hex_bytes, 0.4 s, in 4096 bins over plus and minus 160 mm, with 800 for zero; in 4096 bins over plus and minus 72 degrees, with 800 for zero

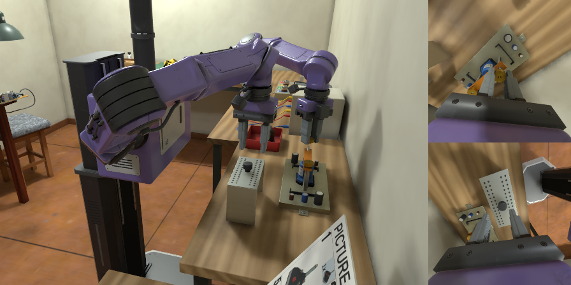R 101 331 731, 0 100 0, -93 0 36, 42. L 290 377 885, 0 100 0, 92 0 38, 24. Base. Camera 1329, 1 41 91, 100 -1 0

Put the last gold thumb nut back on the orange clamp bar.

81382887C8018037C18C67FB8008327FC806801FFF800800800
